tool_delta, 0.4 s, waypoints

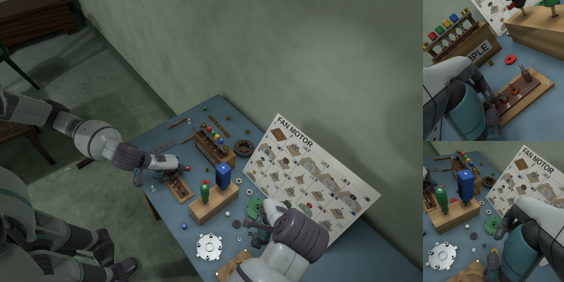R 115 771 279, -29 95 -11, 30 20 93, 15, tips 24 33 133, 26 83 135, 8 54 93. L -182 982 580, 5 100 4, -89 6 -44, 5, tips 24 -39 133, 27 -75 135, 9 -54 87. Base. Camera 999, -1 79 62, 100 2 0

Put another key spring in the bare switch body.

R500500500500500500501t500499500i500500500m501500500 L499499496500500500503t501501500i499498500m500500505 B500500500
